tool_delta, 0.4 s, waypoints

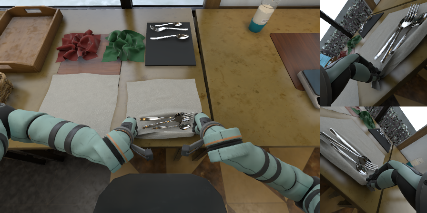R 123 512 178, 0 100 0, -1 0 100, 0, tips 11 31 106, 21 37 104, 2 40 106. L -93 530 172, -1 100 0, 1 0 -100, 0, tips 12 -31 106, 21 -38 104, 4 -40 106. Base. Head 0 52. Camera 543, 0 89 46, 100 0 0

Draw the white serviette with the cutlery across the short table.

R500504497503499500500t503520493i496493497m502493497 L498495490499500500500t502481493i495509496m500507497 B500500500
